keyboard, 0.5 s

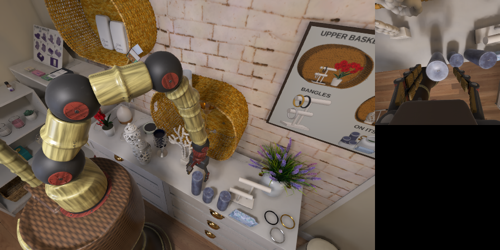R 61 908 517, 0 100 0, 82 0 -57, 88. Base. Camera 1113, 0 70 71, 100 0 0

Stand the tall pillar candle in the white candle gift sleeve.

> f29 w1
